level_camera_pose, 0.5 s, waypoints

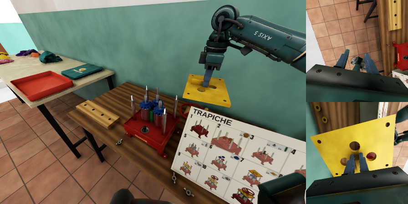R 214 207 413, 0 100 0, -36 0 -93, 14. L -402 197 131, -14 96 22, 84 0 54, 46. Base. Head -13 36. Camera 550, 0 59 81, 100 0 0
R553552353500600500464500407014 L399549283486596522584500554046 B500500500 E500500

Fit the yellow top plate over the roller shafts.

R530547356501600501522501402000 L399549283486596523584499554046 E501500
